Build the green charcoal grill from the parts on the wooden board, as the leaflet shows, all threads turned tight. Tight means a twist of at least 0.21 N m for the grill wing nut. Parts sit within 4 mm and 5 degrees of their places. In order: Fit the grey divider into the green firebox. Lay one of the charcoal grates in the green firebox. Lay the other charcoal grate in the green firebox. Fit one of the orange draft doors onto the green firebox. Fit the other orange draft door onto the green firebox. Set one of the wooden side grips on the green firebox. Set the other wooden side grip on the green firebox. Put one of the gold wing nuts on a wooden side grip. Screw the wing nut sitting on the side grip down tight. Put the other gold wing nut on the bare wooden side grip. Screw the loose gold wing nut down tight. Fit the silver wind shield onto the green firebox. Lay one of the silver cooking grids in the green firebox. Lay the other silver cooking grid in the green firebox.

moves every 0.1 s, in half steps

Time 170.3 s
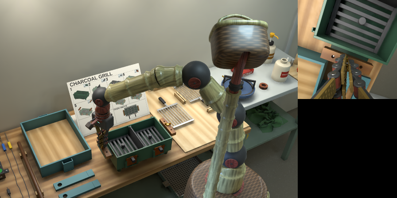C538 R465806554500600501573500431003e558692536

R504498500500628502500
R504498500498620502530
R504498500498578502500
R504498500500532500500
R504498500500506500500
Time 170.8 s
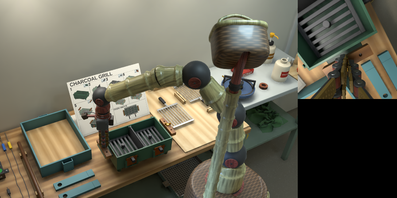C538 R465806554500600500502500400004e558692536

hold
hold
hold
hold
hold
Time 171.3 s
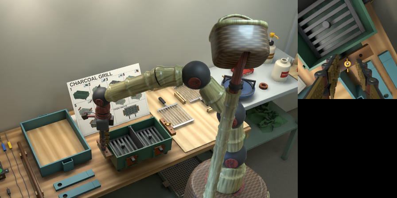C538 R465807554500600500502500400036e558692536

hold
R502494500500452500500
R502492500500404500500
R502494500502378500500
R502494500502378500500
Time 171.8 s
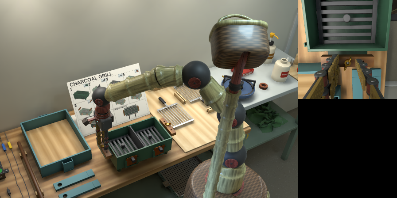C538 R465806554500600501560501420036e558692536

R502496500500378500500
R502496500500376500500
R504498500500376500500
R504496498500376500500
R504496500500378500500
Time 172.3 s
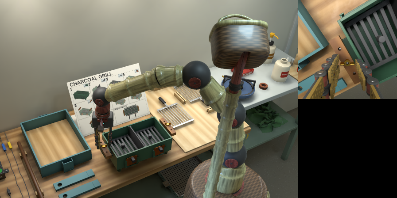C538 R465806554500600500599500514036e558692536

R502496500500378500500
R502496500500378500500
R502496500500384500464
R504496500500424500500
R504496500502468500500
